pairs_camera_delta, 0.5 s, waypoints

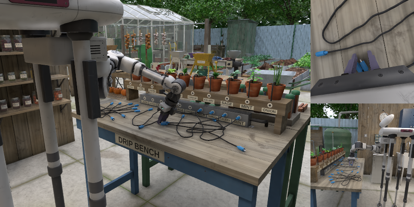R 34 92 1284, -34 78 53, 64 -22 74, 31. Base. Camera 438, -1 -97 -26

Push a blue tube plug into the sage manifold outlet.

position x=+20 y=+5 z=-17 | base forward=+0 left=+0 turn_left=+0.0
